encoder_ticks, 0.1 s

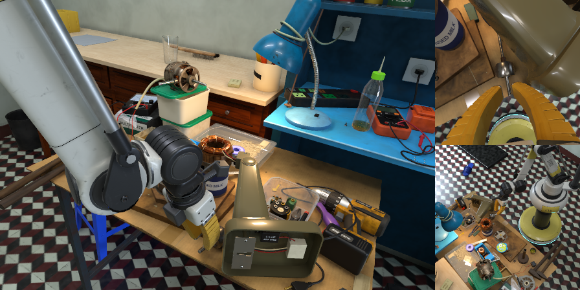R joints 68 30 161 4 72 -11, 227 -443 52, 17 -27 -95, -84 -54 0, 20. Torso joints 23. Camera -196 -328 533, 83 -26 -49, -26 -96 6
2819,2392,3875,2088,2866,1920,20,23

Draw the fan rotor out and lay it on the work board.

2811,2291,3790,2082,2873,1929,60,23
